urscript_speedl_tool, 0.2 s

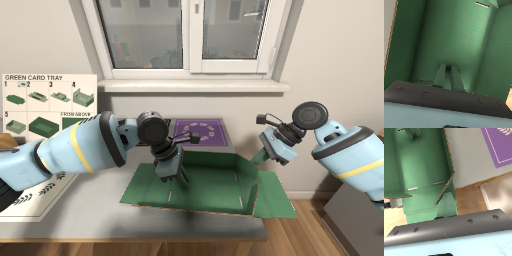R 199 348 345, -49 87 5, 9 -1 100, 0. L -24 376 299, 35 94 -1, -6 1 -100, 14. Base. Head 0 31. Camera 1174, 0 52 85, 100 0 0

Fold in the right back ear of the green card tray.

speedl(in_tool([0.034, -0.046, 0.009, 0.00, 0.00, 0.00]), a=5) # right
rq_move(255) # right
speedl(in_tool([0.000, 0.000, 0.000, 0.00, 0.00, 0.00]), a=5) # left
rq_move(224) # left
set_base([0.000, 0.000, 0.00])
set_head([0.00, 0.00])
